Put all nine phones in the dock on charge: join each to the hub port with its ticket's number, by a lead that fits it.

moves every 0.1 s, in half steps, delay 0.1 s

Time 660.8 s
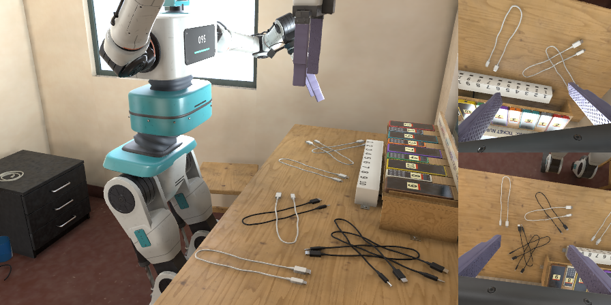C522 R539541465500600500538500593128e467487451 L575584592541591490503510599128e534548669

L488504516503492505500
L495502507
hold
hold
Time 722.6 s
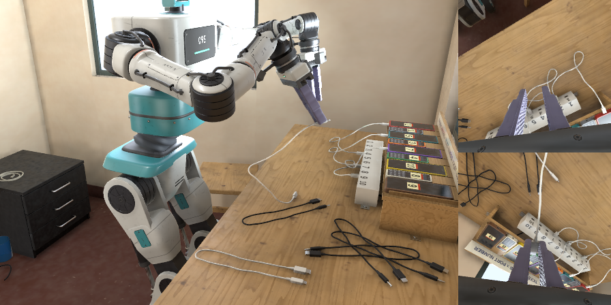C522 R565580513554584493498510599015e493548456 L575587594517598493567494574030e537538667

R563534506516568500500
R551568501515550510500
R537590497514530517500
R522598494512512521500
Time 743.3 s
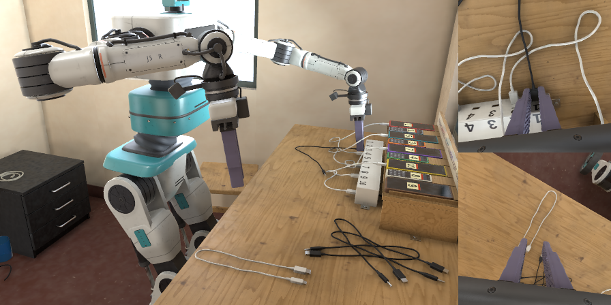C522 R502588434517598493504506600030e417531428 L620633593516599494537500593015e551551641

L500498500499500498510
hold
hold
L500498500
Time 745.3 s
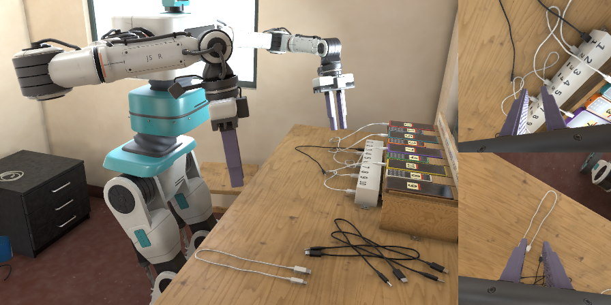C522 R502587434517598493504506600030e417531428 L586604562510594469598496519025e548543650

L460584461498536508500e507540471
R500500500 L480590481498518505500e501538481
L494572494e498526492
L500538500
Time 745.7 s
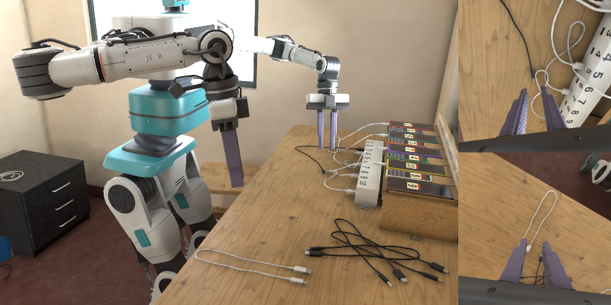C522 R502588434517598493504506600030e417531428 L578621554498594466600500496025e549550645

L501512502
hold
hold
L500512500500498500487
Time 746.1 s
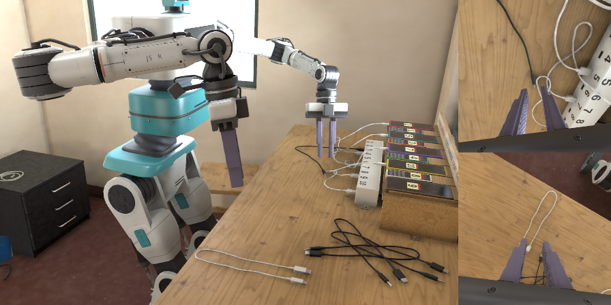C522 R502588434517598493504506600030e417531428 L578624554499594466600500496025e549551645

L500526500500496500500
L500532500500494500500
L501530502
L499528503500496500500
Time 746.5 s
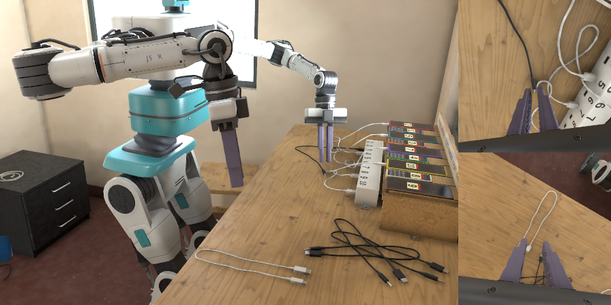C522 R502588434517598493504506600030e417531428 L578630554500594466600500499012e548553645

L499530503
L500528500500498500500
L499524498
L500516500
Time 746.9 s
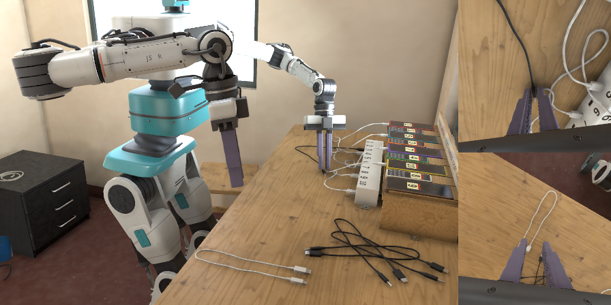C522 R502588434517598493504506600030e417531428 L578636554500594466600500501012e548556644

hold
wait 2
L500498500500500500488
hold
hold
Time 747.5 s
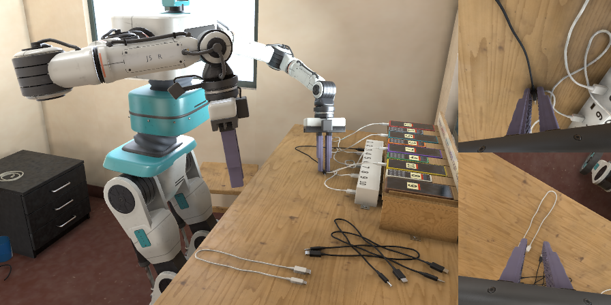C522 R502588434517598493504506600030e417531428 L578636555500594466600500501010e548556644

hold
L500484500
L500456500
L500452500
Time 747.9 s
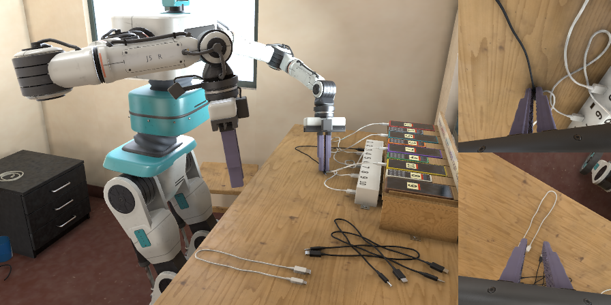C522 R502588434517598493504506600030e417531428 L578634554500594466600500501007e548554645

L500476500
L500496500
hold
L500500500
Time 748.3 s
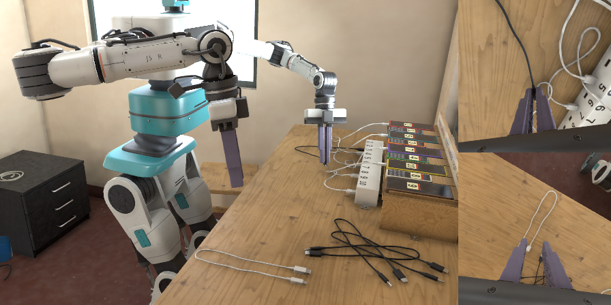C522 R502588434517598493504506600030e417531428 L578629555500594466600500501007e548553645

L501482502
L500450504
L504418511500498500500
L510398517499492498500e499454523
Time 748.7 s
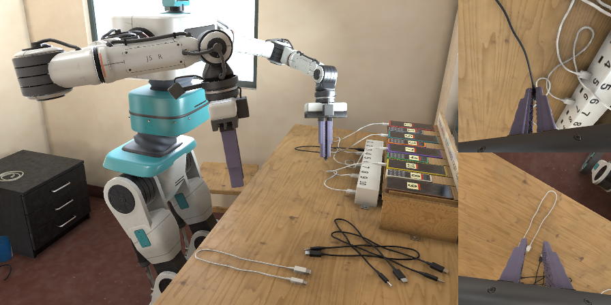C522 R502588434517598493504506600030e417531428 L578619556501594466600500501007e548550648

L531406535498478497500e492454534
L559436556497458495500
L580468572496442497500
L593488579497434499500
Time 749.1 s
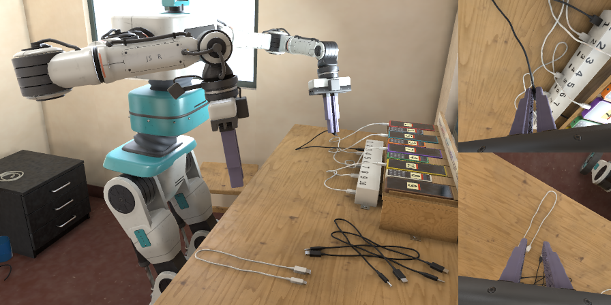C522 R502588434517598493504506600030e417531428 L590604567513593466595497530007e545542656

L595498580497432499500
L597500579497432499500
L595500580498434501500
L594502578498434501500e507494492
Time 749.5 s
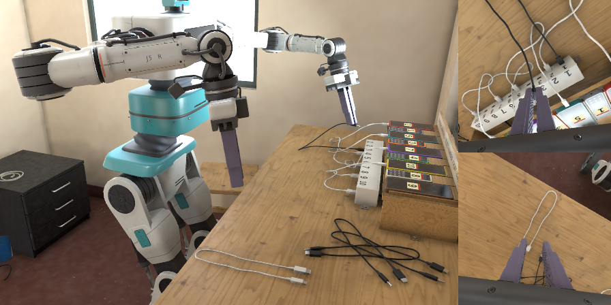C522 R502588434517598493504506600030e417531428 L611604585528593475568499573007e543542659

L589510565501440502500e515492478
L581520546502454503500e522502462
L566532523503472505500
L548540500504488503500
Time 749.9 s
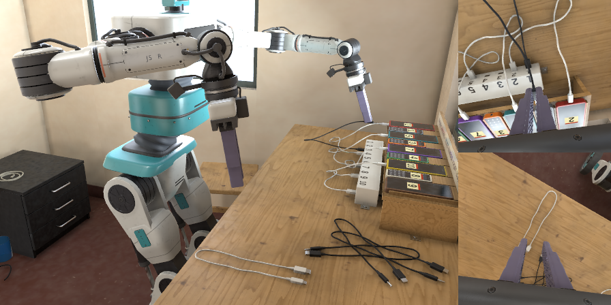C522 R502588434517598493504506600030e417531428 L628608595532594486539501592007e548542651

L531532490
L512516493
hold
hold
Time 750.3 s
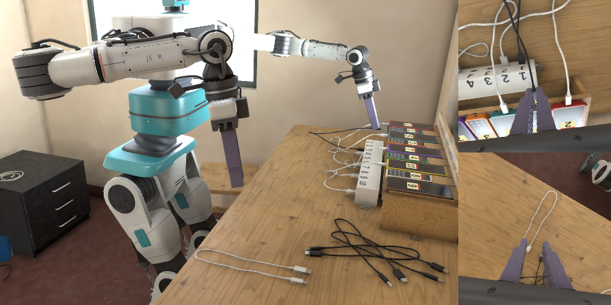C522 R502588434517598493504506600030e417531428 L632612594532594488537500593007e550544646

hold
hold
L509500495
L516500491
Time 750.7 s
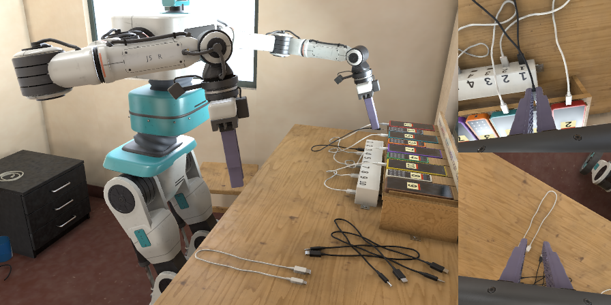C522 R502588434517598493504506600030e417531428 L633612594532594487538500593007e550544646

L516500488
L516500491
L522500490499500498500
L528500489
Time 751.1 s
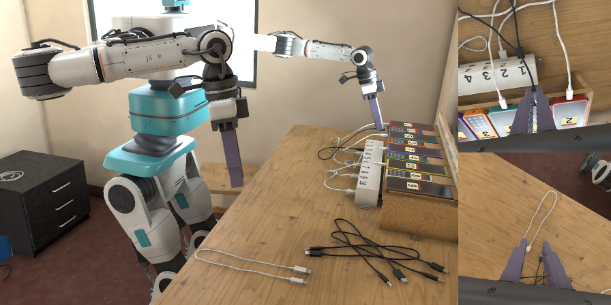C522 R502587435517598493504506600030e417531428 L636612592532594487538500593007e552545641

L525500488498500497500
L522500490
hold
hold
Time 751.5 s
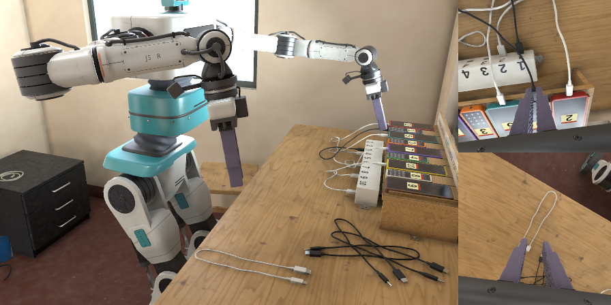C522 R502587435518598493504506600030e417531428 L638612591531594487537500593007e553545637

L509500495
L502500499499500498500
L499500498
hold
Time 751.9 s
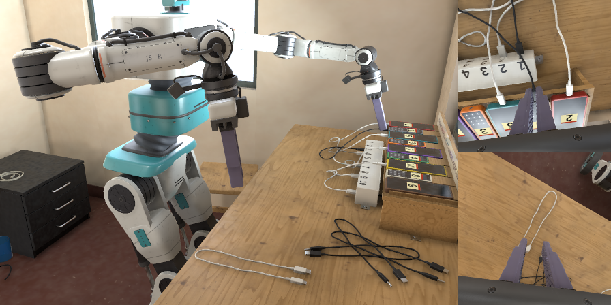C522 R502588434517598493504506600030e417531428 L638612591531594487537500593007e553545638

hold
hold
L502500499500500500523
hold
hold
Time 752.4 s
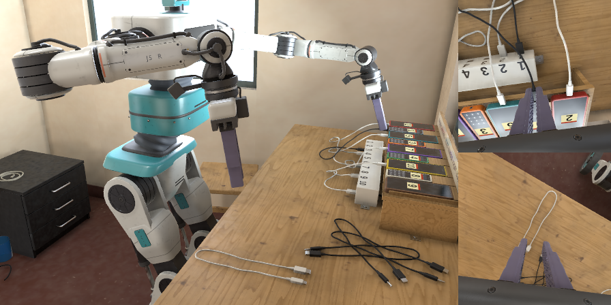C522 R502588434517598493504506600030e417531428 L638612591531594488537500593007e553545638

hold
hold
hold
R512510498502504499500 L495484503498500497500
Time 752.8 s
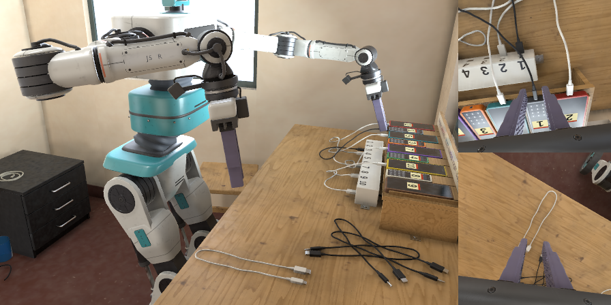C522 R502588434517598493504506600030e417531428 L638612591531594487537500593030e553545638

R533528493503508496500 L487452505498500492500
R556546489503512494500 L464430506498504492500
R575562486506518490500 L427428504498512497500e468468578
R582570483506522490500e562502495 L396444506502516503500
